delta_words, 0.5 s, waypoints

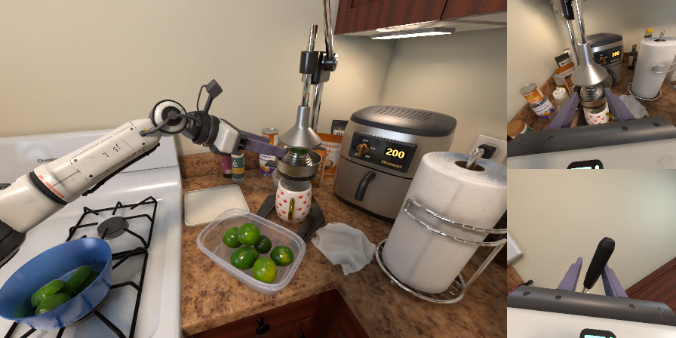R 75 -164 444, -43 -13 89, 64 -74 20, 45. L 49 206 499, 82 39 42, 45 0 -89, 64. Base. Head 0 29. Camera 1378, 0 48 88, 100 0 0

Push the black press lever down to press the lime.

R right 57 up 57 away 86 tipnear 3 cw 1 tipleft 21 close 1 L right 0 tipaway 0 B500500500
